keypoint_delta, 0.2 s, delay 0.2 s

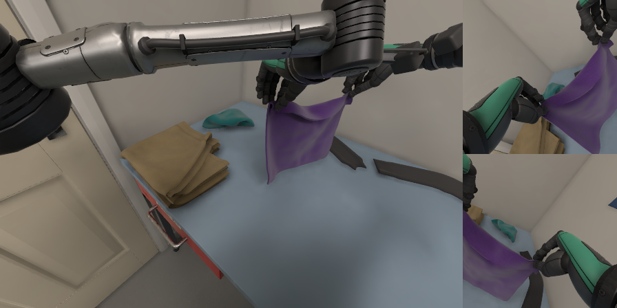R 301 157 439, -20 92 33, -38 -38 84, 0, tips 14 37 125, 21 52 126, 9 53 126, -13 47 121, -28 49 109. L 105 161 370, -11 92 37, 1 37 -93, 1, tips 18 -38 124, 21 -55 127, 3 -53 126, -12 -47 121, -27 -49 109. Base. Head -5 28. Camera 1224, 1 65 76, 100 -2 0

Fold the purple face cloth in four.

R516463460502494522509495515t508546472i497473486m496487493r500500500l500501500 L504463493508493519512495509t504457475i497528486m502514493r500500500l500500500 B500500500 E501500
